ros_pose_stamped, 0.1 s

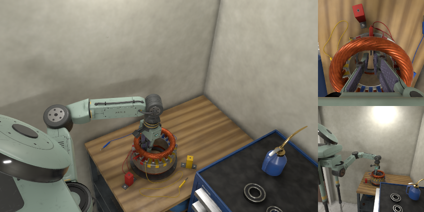R 640 183 911, -11 0 -99, -4 100 0, 12. Base. Camera 107 -551 1989, 46 58 -67, 81 -59 5
pose: {position: {x: 0.6401, y: 0.1828, z: 0.9110}, orientation: {x: 0.019, y: -0.998, z: 0.001, w: 0.053}}
gripper: {position: 0.0124}
base: {forward: 0.0000, left: 0.0000, turn_left: 0.000}

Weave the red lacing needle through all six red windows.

pose: {position: {x: 0.6397, y: 0.1832, z: 0.9094}, orientation: {x: 0.019, y: -0.998, z: 0.001, w: 0.053}}
gripper: {position: 0.0000}
